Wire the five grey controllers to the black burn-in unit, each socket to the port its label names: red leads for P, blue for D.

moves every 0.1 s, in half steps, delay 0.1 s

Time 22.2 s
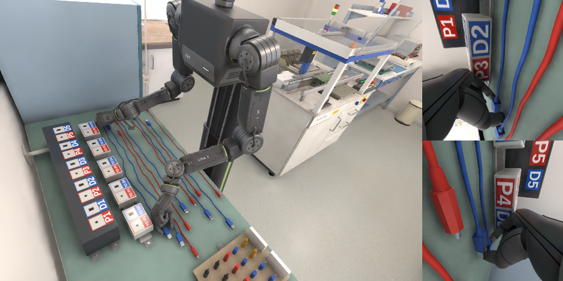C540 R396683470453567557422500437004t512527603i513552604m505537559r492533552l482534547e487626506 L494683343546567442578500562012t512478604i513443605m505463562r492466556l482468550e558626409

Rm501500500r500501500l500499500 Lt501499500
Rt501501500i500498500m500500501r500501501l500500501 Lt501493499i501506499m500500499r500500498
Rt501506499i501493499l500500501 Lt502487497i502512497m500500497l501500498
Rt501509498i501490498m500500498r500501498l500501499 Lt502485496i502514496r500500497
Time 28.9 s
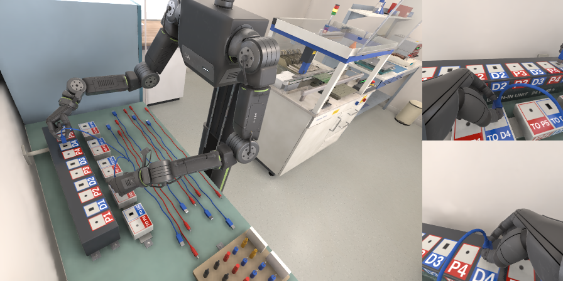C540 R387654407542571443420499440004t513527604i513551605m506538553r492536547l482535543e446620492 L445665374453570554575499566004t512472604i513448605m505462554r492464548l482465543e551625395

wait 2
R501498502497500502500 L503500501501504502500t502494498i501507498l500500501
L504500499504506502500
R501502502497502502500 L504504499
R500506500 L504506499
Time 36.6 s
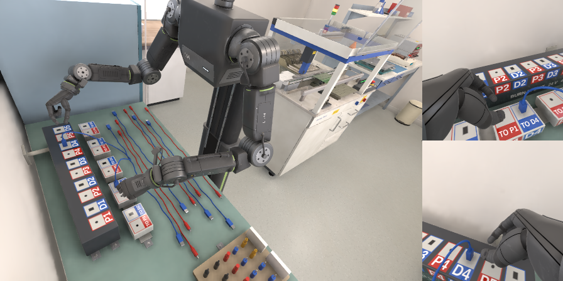C540 R384643418523585453420489441005t513527604i513552605m505536559r492533553l482533548e447620502 L458658363462583540577505563009t513476604i513445605m506464561r492466555l482468548e562621389

R528498556538504535500m500500502r500500502 L580516454455498472500l500500501
R534506554538504535500l500500501 L581520455455498472500
R541516554540504534500m500501501 L580522458455498472500l500500501
R547522553540506534500m500501501 L580524461455498472500
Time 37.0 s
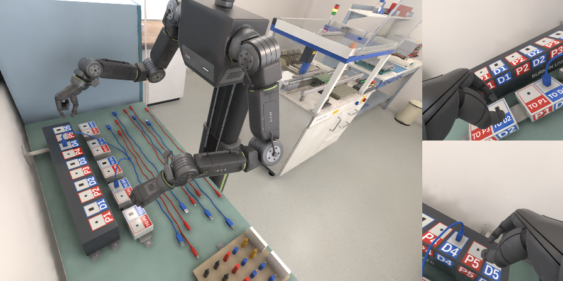C540 R387643428503596473421485440005t513527604i513552605m506535561r492533555l482533550e453621511 L473661354476596515578510562009t513476604i513445605m506464562r492466556l482468549e572619390

R555528553541506533500 L578526462455496472500
R558532550541506533500 L578526465457496471500
R562536550540504531500 L576526466457496471500
R564540549540504531500 L576526466456496470500
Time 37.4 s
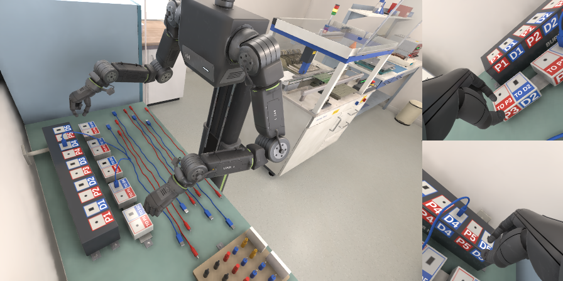C540 R394646436487599491422484440005t513527604i513552605m506536562r492533556l482533550e460622514 L484665348488599494578513561009t513476604i513445605m506464562r492466556l482468550e576618394

R567544546540504531500 L574526467456496470500
R571546544542506530500 L573526465457494469500
R574548542542506530500 L574524467457494469500
R574550539542506530500 L573522468459494467500
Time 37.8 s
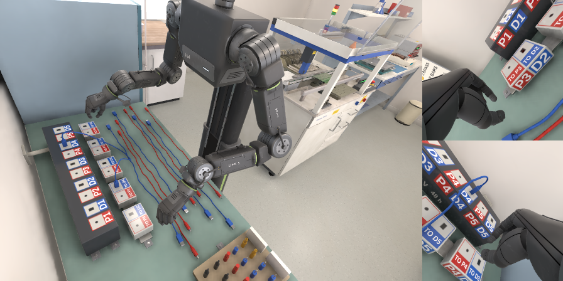C540 R403653444471595513423484438005t513527604i513552605m506536562r492533556l482533550e471623518 L496669341504596472579514560009t513476604i513445605m506464562r492466556l482468550e579618400

R574554535542506527500 L571520469458494466500
R571554530544506526500 L565518471459494465500
R562554524542508523500 L557516474464494464500
R553554518539510519500 L548516478468494466500
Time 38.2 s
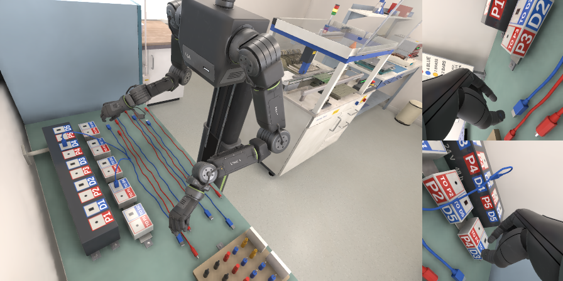C540 R416662451457582537423487437005t513527604i513552605m506536562r492533556l482533550e485623517 L509672335524583450580513559009t513476604i513445605m506464562r492466556l482468550e579619408

R544554511533508517500 L540516480474494469500
R534554508528508513500 L530518484479494476500
R525554505520504508500 L521518488485496481500
R515552504513504505500 L514518493
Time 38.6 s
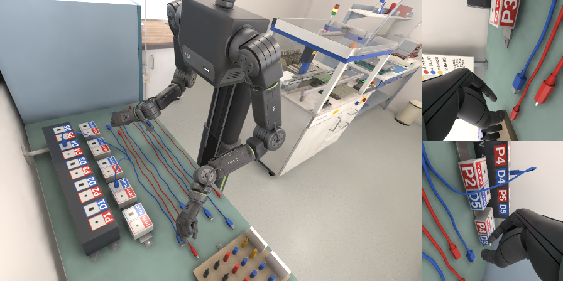C540 R422669453452571551421491439005t513527604i513552605m506536562r492533556l482533550e489624513 L515674332537572441580509560009t513476604i513445605m506464562r492466556l482468550e576620411

R508538502 L508514497
hold
L501504502499500498500
L501500502
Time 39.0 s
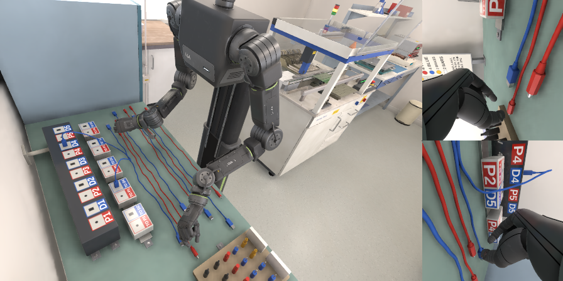C540 R423676454451567556421492440005t513527604i513552605m506536562r492533556l482533550e490625510 L517676330541567438580507560009t513476604i513445605m506464562r492466556l482468550e575621412

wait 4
R498500501
hold
hold
R499512503 L500510500
R499522503 L500520500
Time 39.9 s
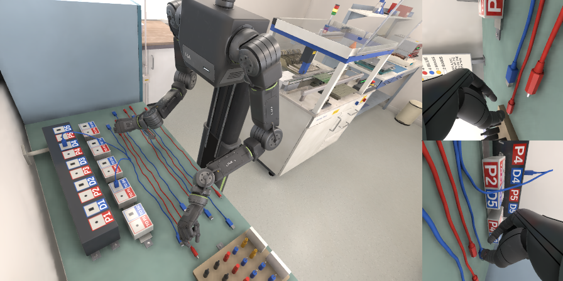C540 R423676453451567556420493440005t513527604i513552605m506536562r492533556l482533550e490625510 L517676330541567438580507560009t513476604i513445605m506464562r492466556l482468550e575621412

R499530503 L500528500
R500532500 L500530500
R500528500 L500526500
R500524500 L500522500
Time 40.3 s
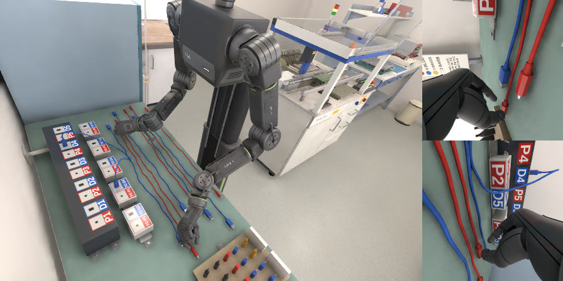C540 R423680454451567556420492440005t513527604i513552605m506536562r492533556l482533550e489625509 L517680330541567438580507560009t513476604i513445605m506464562r492466556l482468550e573621412

R501516502 L500516500
R501510502 L501510502
hold
Li500500501
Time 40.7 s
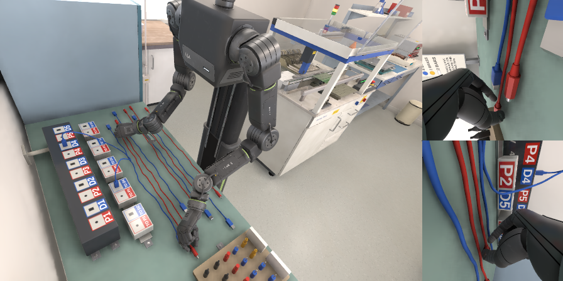C540 R423683454451567556420493440005t512527604i513552605m506536562r492533556l482533550e488625508 L517683330541567438580507560009t512476604i513445605m506464562r492466556l482468550e572622412

Rt501499501 Lt501501501
Rt501503500i500496500 Lt501497500i500503500
Li500506500
Rt501504500i500496500 Lt501496500
Rt501504500i500495500 Lt502496500i501505500
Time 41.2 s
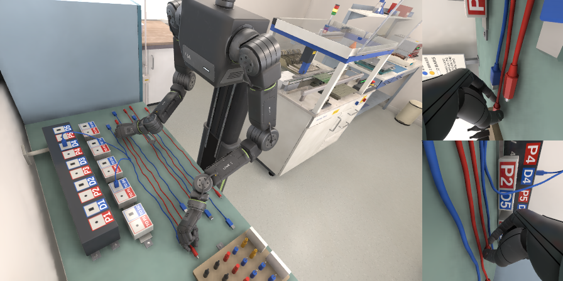C540 R423683454451567556420493440002t511528604i513550605m506536562r492533556l482533550e488625508 L517683330541567438580507560006t511474604i513447605m506464562r492466556l482468550e571622412

Rt501504500 Lt502496500i501506500
Rt502502499i501497499 Lt502496500i501506500
Rt502507498i501493497m500500499r500501498l501500499 Lt502498499i501504498
Rt503511496i502489495m500500497r500500497l501500498 Lt502493498i501507497m500500499r499500499l500499499
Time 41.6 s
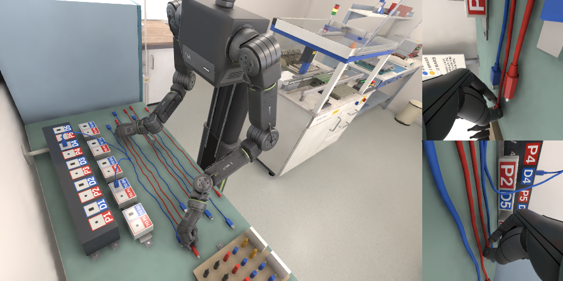C540 R423683454451567556420493440000t511530605i513548606m506536562r492533556l482533550e488625508 L517683330541567438580507560001t511472605i513452607m506464562r492466556l482468550e572622412

Ri501491496 Lt502489496i502511495m500500497r500500497l501500498
Rt502507498i501495498m500500497r500500498l501500498 Lt502489496l501500498
Rt502504499i501497499m500500497r500500498l500500498 Lt502489497i502511496m500500497l501500498
Rr500500498l500500498 Lm500500497r500500498l500500498
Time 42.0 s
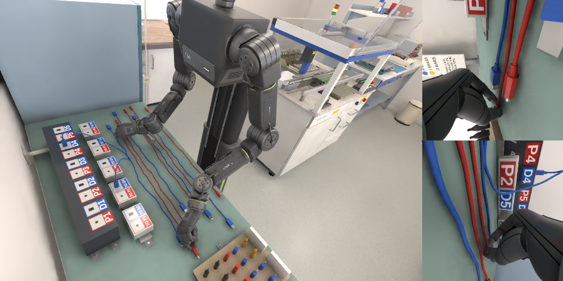C540 R423683454451567556420493440000t511531604i514547605m506537559r492534552l483533548e488625508 L517683330541567438580507560000t512470604i514453605m506464559r492466553l483467548e572622412

Rm500500498r500501498 Lr500500498l500500498
Rt501505498i500495498l500501499 Lm500500497r500500498l500500498
Rt502507498i501493498m500501498r500501499l500501499 Lr500500498l500500498
Rt502505498i501495498r499501498l500501499
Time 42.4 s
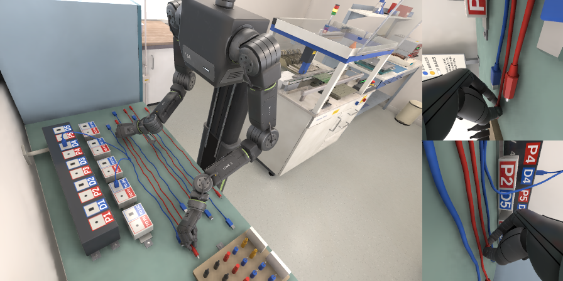C540 R423683454451567556420493440000t511531604i514547605m506537556r492534550l482533546e488625508 L517683330541567438580507560000t512469604i514453605m506463556r492466551l483467545e572622412

Rt502504499i501496499 Lm500500498r499500498l500499498
R498492501t502506498i501494498 L499498503
R497478499499500498500t502507498i501493498l500501499 L499492506
R493458500497498495500t501506498i500494498m500500499e498496518 L496482515502498503500m500499499r500499499l500499499
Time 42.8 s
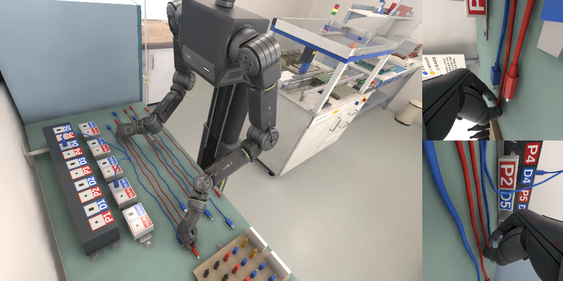C540 R423683454451567556420493440000t512530604i514547605m506538555r491535549l482534545e488625508 L517683330541567438580507560000t512469604i514453605m506463554r492467549l482466544e572622412

R484440498492498491500t500504499i500496499e495496525 L494470531506498506500t501494498i501508497
R474430498484498484500m500500501r500500501l501499500e489496527 L489460556514498510500t501497499i500504499m500499500r500499500l500499500
R463428496478498478500t501505499e482496524 L481452580520496515500m500500501r500499500l500500501e534484533
R454432492472498473500t501505499 L473448600526496521500t501496499m500500502r500499501l500500502e543478524
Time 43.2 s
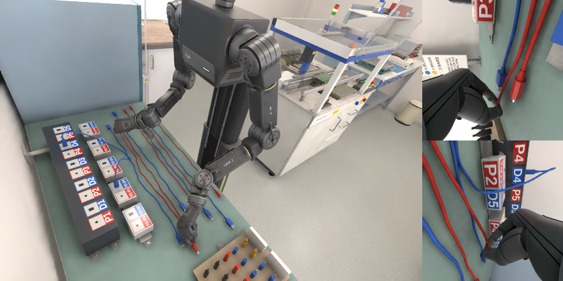C540 R421674453455572552421494440000t512530604i513547605m506538555r491535549l482534544e487625512 L516679336539571441579507561000t512470604i514453606m506462553r492466548l482465543e575620416

R445436486467496469500t501506498i501495498 L464444616530496523500t501494498i501506497e541478528
R440444482464496469500t501504499i501496499 L457442623534498525500t501493498i501507497e532480534
R438448479463496467500 L451440627537498526500t501491497i501508497m500500499r500499499l500500499e526482528
R436454476462496465500l500500501 L445438626538498528500t501490497i501509497e519486518
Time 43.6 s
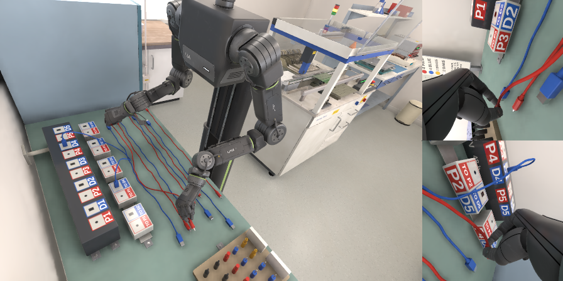C540 R414666451466585541421497439000t512530604i514547605m506538556r491535549l482534544e483625514 L511672351532582452577507564000t512470604i514454605m506462555r492465549l482465545e580618419

R436456473462496465500t501505499i500495498 L440436622539500529500t502489496i502510496m500500498r500499498e508492519
R437458470462496465500 L433436615539500529500e500500507
R437458467461496464500 L427436610542500530500l500499499e487508499
R439460466463496462500 L418438601543502531500e474514493
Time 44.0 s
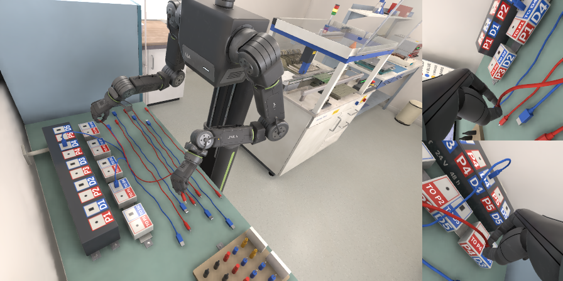C540 R404660446482596522421500438000t512530604i513547605m506538556r491535550l482534545e472625513 L501662370519594470576506565000t511470604i514454605m506462553r492464547l482465543e582616422

R439462464463496462500t501506498 L410440592544502533500e464522476
R443462461461496464500t501507498i501494498 L404444579544502533500e451526477
R445462457461498464500t501508498i501493498r500500499l500500499 L399448568546502532500e441530462
R448462455461498464500t501507498i501494498m500500499e423478479 L395456556546502532500e432530452
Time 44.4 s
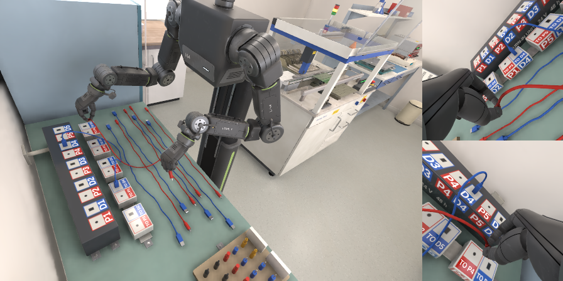C540 R395654440502600503423503436000t512531604i513547605m506538556r491535550l482534545e461623509 L487653386502600492575504566000t511470604i514454605m506462553r492464547l481465543e577619420

R451464456464496464500t501505498i501495498e418472485 L389464543546504532500e428530433
R453466455465496466500i501494498e415466492 L383474530546504532500e422528430
R454470454465496466500t501507498i501493498e426468483 L377484518544504530500e419522422
R457474454465496466500t501509498i501492498l501501500 L375496504546502529500e414516430
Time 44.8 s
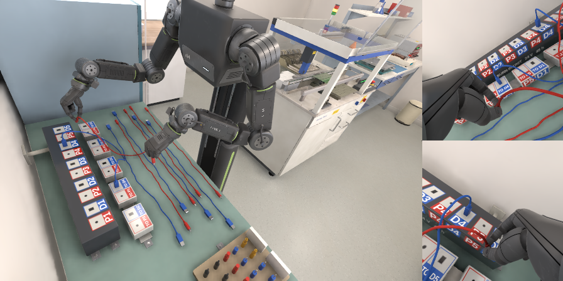C540 R387648431524595481425506434000t512530604i514547605m506538555r491535549l482534544e445618505 L467647395484597519576500565000t511470604i514454605m506462553r492464547l481465543e563625410

R462480454465496466500t501510497i501491497m500500499r500501499l501501499 L373510491546502529500e414510437
R466488453466494467500t502511496i502490496l500501499 L376526480548502528500e420502428
R470498455469494468500t502507498i501493498m500500499r500501499 L382542471547502526500e422498430
R476510461474494472500t502505498i501495498 L397556465540502524500e430494439
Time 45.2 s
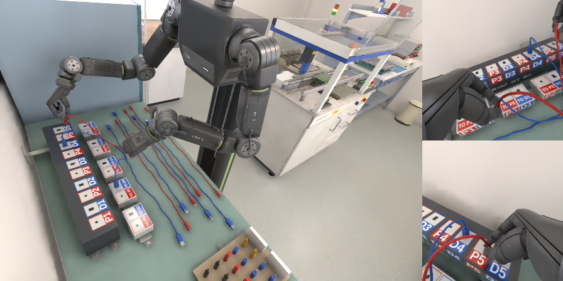C540 R382645424540586467428507431000t511531604i513547605m506538554r491536548l482535544e439616500 L449648396472588539577496563000t511470604i514454605m506462553r492464547l481465543e553626402

R484522470480494477500m500500501r500499501l501499501 L417566466532500519500
R491528480484496484500t501507498i501493497 L442566471523498513500
R495532489t501508497i501492497 L465560480
R501526494t502510497i502491497m500500499r500501499l500501499 L482544488506498506500
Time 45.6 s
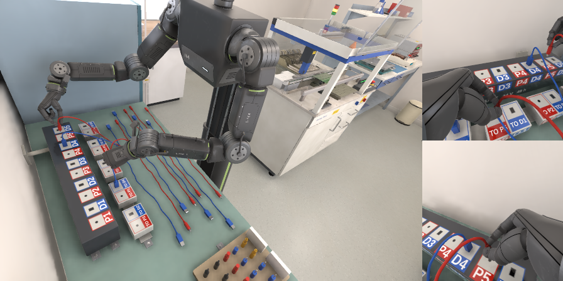C540 R378648419552575459432508428000t511531604i514547605m506538555r492535549l482534544e435613493 L435657392465575555579492561000t511470604i514454605m506462553r492464547l481465543e544625394

R502516499t503511497i502490497 L493528493502498503500
Rt502509497i501491497m500500498r500501498
R503502501t502505499i500495498m500500499r500500499
Rm500500501r500499501l500499501 Lt502493498i501507497
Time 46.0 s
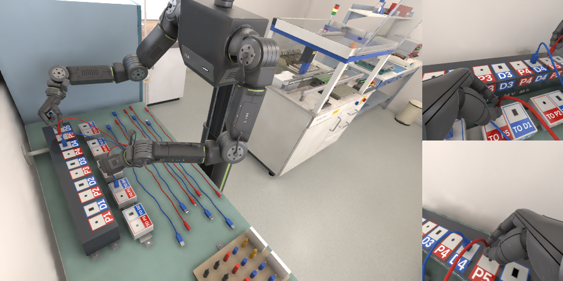C540 R378651418554573457432508427000t511531604i514547605m506538553r492536547l482535543e434612491 L432663390463573557579492561000t511470604i514454605m506462553r492464547l481464543e541625393

Lt502497499i500504498m500500501r500501501l501501501
Rm500499502r500499502 Lm500500502
Rl501500501 Li500505499r500501502l501501502
hold
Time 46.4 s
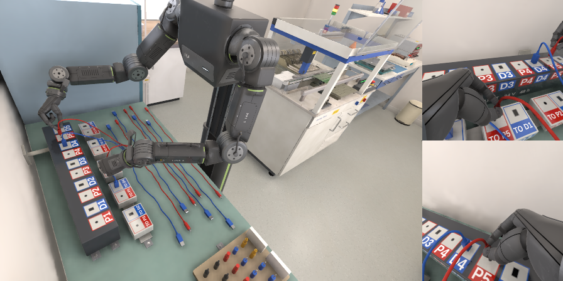C540 R378651418554573458432508427000t511530604i514547605m506537555r492535549l482534544e434613491 L432663390463573557579492561000t512471604i514454605m506462554r492464548l482465543e541625393

R504498499 L503500498
hold
hold
Lt501495499m500501501r500500501
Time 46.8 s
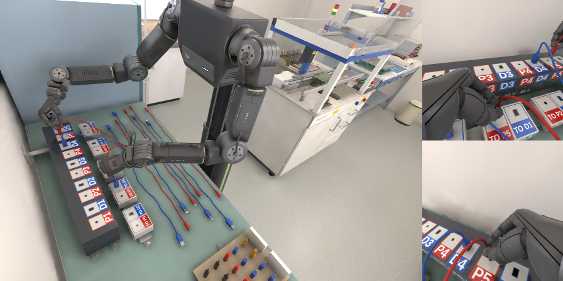C540 R378651418554573458432508427000t511530604i514547605m506537555r492535550l482534545e434613491 L432663390463573557579492561000t512471604i514454605m506462555r492465549l482466545e541625393

hold
hold
R500498500498500489500 L503500501501500504500
R498500501496500483500 L502502499503500508500
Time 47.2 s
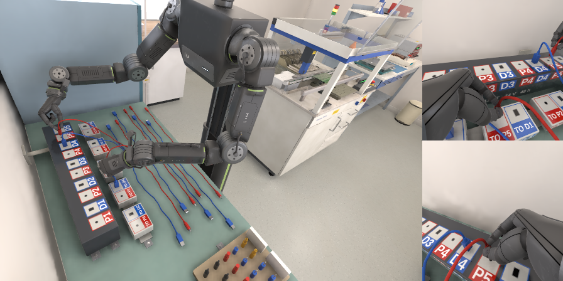C540 R378651418554573458432508427000t511530604i514547605m506537555r492535550l482534545e434613491 L432663390462573557579492561000t512471604i514454605m506463556r492465550l482466545e541625393

R498500501495500482500 L503504498503500508500
L502504499503500508500
R501502502498500494500 L503504501
R501504502 L503506501
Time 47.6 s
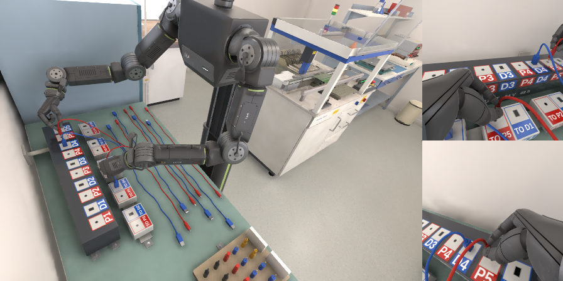C540 R378652418559567456433512427000t511530604i514547605m506537555r492535550l482534545e432611489 L432664390460571558579494561000t512471604i514454605m506463556r492465550l482466545e542625392

R503506501 L503508501
R503508501 L503510501
R503510501 L503510501
R503510501 L503510501
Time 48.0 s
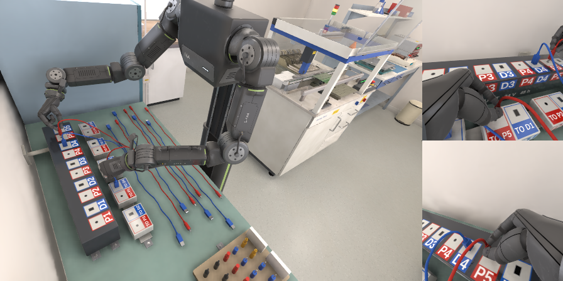C540 R378653418560567456433512427000t511530604i514547605m506537555r492535550l482534545e432611488 L432665390459570558579495561000t512471604i514454605m506463556r492465550l482466545e542624392

R503508501 L503508501t501494498i501506498
Lt501493498i501507498r500500499
Rt502508498 Lt501491498i501508497m500499499
Rt501509497i501494498 Lt501490497i501509496m500499498r500499498l500499499
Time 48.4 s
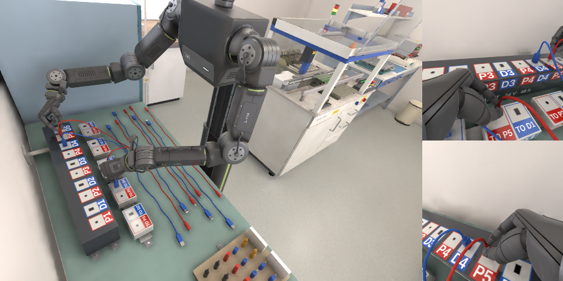C540 R378654418560567456433512427000t512530605i514547605m506537555r492535550l482534545e432610488 L432666390459570558579495561000t512471604i514454605m506463556r492465550l482466545e542624392

Rt501510497i501493498m500501499r500501499l500500499 Lt502489497i502510496
Rt501511496i501491497m500501498r500501498 Lt501487496i502511496m500500498r499499498
Rt501512496i501490497 Ll500500499
Rt501514495i502488495l500501499 Lt501486495i502512495
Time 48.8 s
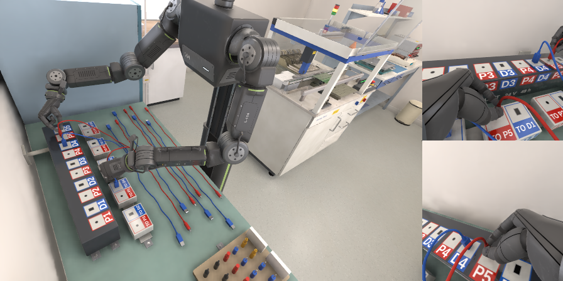C540 R378654418560567456433512427000t513531604i514547605m506538554r492536549l482534544e432610488 L432666390459570558579495561000t513471604i514455605m506462554r492464548l482465544e542624392

Rt501515494i502487494r500501499 Lt501485495i502514494
L501504502
R503506501t502515494i502487495m500500499 L501508502
R503510501 L501510502
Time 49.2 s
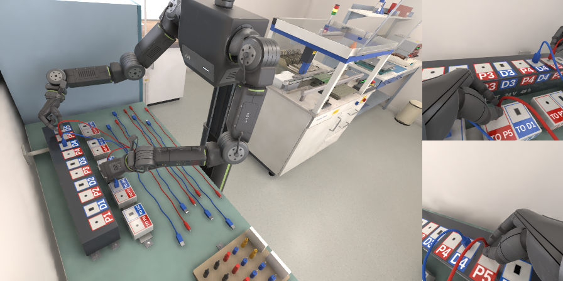C540 R378654418560567456433512427000t512531604i514546605m506538553r492536547l482535543e432610488 L432666390459570558579495561000t513471604i514455605m506463553r491464547l482465543e542624392

R504512499 L504514502t502484494
R504516499 L504516502
R504516499 L504516502
R506518501 L501518502
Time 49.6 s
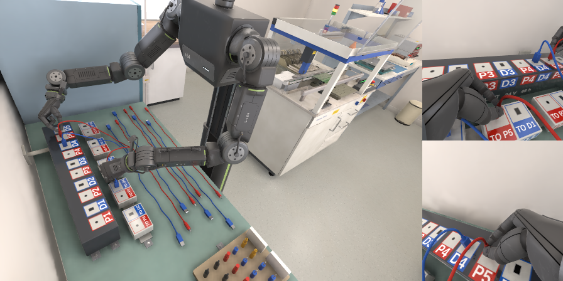C540 R378654418560567456433512427000t512531604i514546605m506538553r492537547l482535543e432610487 L432666390459570558579496561000t513470604i514455605m506463553r491464547l482465543e541624392

R506520501 L501520502
R504522499 L501522502
hold
L502514503
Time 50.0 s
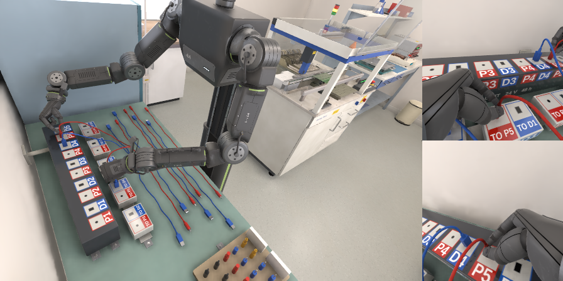C540 R378656418560567455433512427000t512531604i514545605m506538553r492537547l482535543e431610487 L432668390459570558579496561000t514470604i514455605m506463553r491464547l482465543e541624392

R506514501
hold
hold
R503506501t500508498i501494498 L501506502t500487495i502512495
R503500501t499500500i500499500 L502500499t499495498i500502498m500501504r500500501l500500501
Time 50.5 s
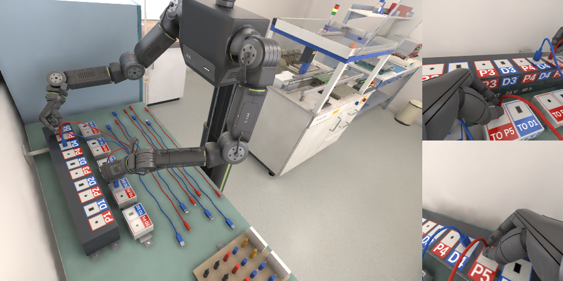C540 R378656418560567455433512427000t512530604i514545605m506538553r492537547l482535543e431610487 L432668390458570558579496561000t514470604i515455605m506463553r491464547l482465543e541624392

R503498501t500499500i500501500 L500498500t498504500i498492500m499499506r500501504l501502505
Rt500499500i500502500 L500496500t498508500i498488500m499501508r500502505l500502504
R504496502t500499500i499503500 L502496499t498508500i498487501l500501503
Rt500498500i499503500 L504494499499500498500i499493500m500501503r500500502l500500502
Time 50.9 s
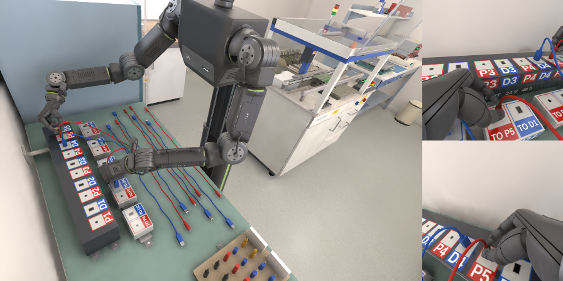C540 R378656418560567456433513427002t512528605i514547605m506538553r492537547l482535543e432610487 L432668389459570558579495561010t513477604i513445605m505464561r491466552l482467547e541625392

R502492503t500493499i499510500m500499504r500498502l500499502 L506490498496500498500t500502500i500498500r500500502
R499488506r500499503 L506484498492502496500
R496482508501500502500t500496500m499499506r500498505l500498504 L507476496486502493500t500499500i500501500r500500502l500500502
R492474510502500503500i500502500m499500504r500499503l500500503 L509466492478502488500
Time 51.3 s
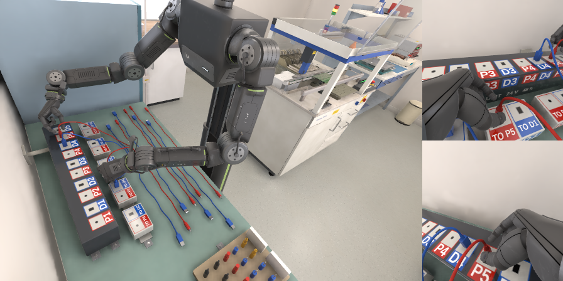C540 R377654419560567456433513427012t512522604i513557605m506537557r492535551l482534545e431610488 L432666389461573556579495561013t512479604i513443605m505464562r491465554l482467549e542624392

R487466513506500508500m500501503l500500503 L515452483469504487500r500500501
R483458521509502513500m500501503r500500502 L523438477464508490500r500501501
R481454529512504521500m500500502 L536428468460512501500
R481452537515506529500l500500501 L548424460459514511500
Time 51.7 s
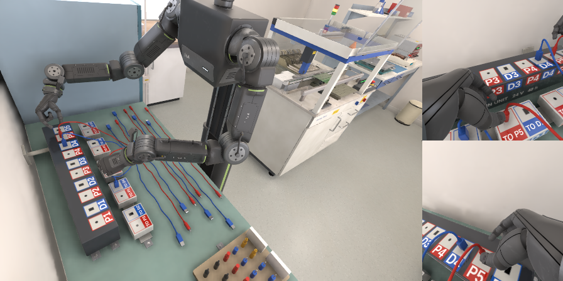C540 R375650421557571458432512428013t512522605i513557605m505537560r492534553l481534548e431610490 L435659386467583546581500559012t512478604i513443605m505464562r491466555l482467550e542624392

R487458542520508537500m500500501r500500502l501499502 L561430454458514516500
R494466545525508541500m500500501 L570440450458512516500
R502478547528506542500 L577456450456506510500
R510490547531504539500m500500501 L579472452455502504500
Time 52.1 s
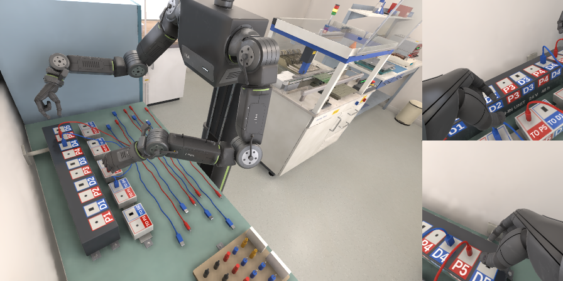C540 R372644429538586466427505432013t512522605i513557605m505537562r492534555l482533550e434612500 L445648377463589525584521551012t512478604i513443605m505464562r491466556l482467550e556622386

R518500548534504540500 L581486453455496497500
R525508548536502539500 L581500453454494492500
R532514548536502539500 L583510451454492490500
R538518549537502538500 L586520452456492489500
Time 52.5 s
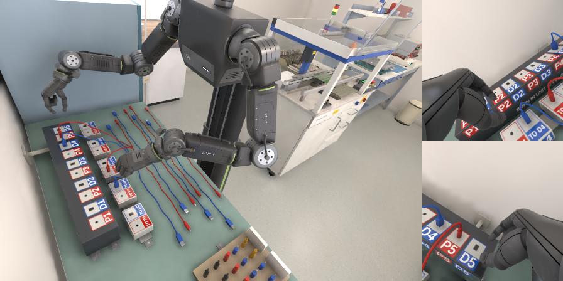C540 R373645436520596481425502434013t512522605i513557605m505537562r492534555l482533550e437613507 L456647370464593505583530547012t512478604i513443605m505464562r491466556l482467550e565620386

R544522548537502538500 L587528451457490486500
R548526547537502538500 L589536453458490485500
R554532548539502536500 L590542451459488482500
R557536549538502535500 L589546450459488479500
